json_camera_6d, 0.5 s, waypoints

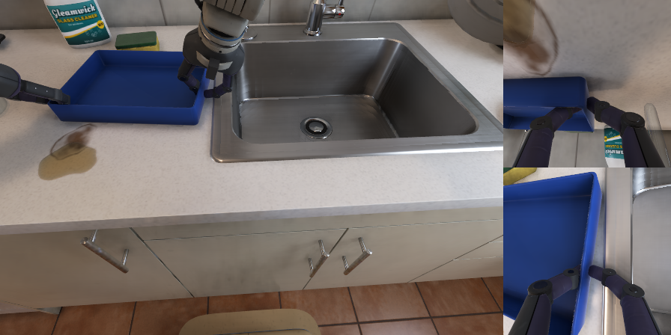R -95 -149 479, -33 24 91, 94 16 30, 0, tips 0 -7 145, 0 8 146. L -356 -122 447, 14 0 99, -99 -6 13, 0, tips 0 6 145, 0 -8 146. Camera 1221, 0 -62 -79
{"right": {"position": [-0.095, -0.149, 0.479], "rotation": [0.076, -0.957, 0.279, 0.940, 0.162, 0.300], "gripper": 0.000, "thumb": [0.000, -0.007, 0.145], "index": [0.000, 0.008, 0.146]}, "left": {"position": [-0.356, -0.122, 0.447], "rotation": [-0.056, 0.998, 0.011, -0.989, -0.057, 0.135], "gripper": 0.000, "thumb": [0.000, 0.006, 0.145], "index": [0.000, -0.008, 0.146]}}

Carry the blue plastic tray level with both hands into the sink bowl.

{"right": {"position": [-0.095, -0.166, 0.457], "rotation": [0.078, -0.957, 0.278, 0.938, 0.165, 0.304], "gripper": 0.000, "thumb": [0.000, 0.016, 0.132], "index": [0.000, -0.024, 0.124]}, "left": {"position": [-0.356, -0.139, 0.426], "rotation": [-0.056, 0.998, 0.011, -0.989, -0.057, 0.135], "gripper": 0.000, "thumb": [0.000, -0.018, 0.131], "index": [0.000, 0.025, 0.124]}}
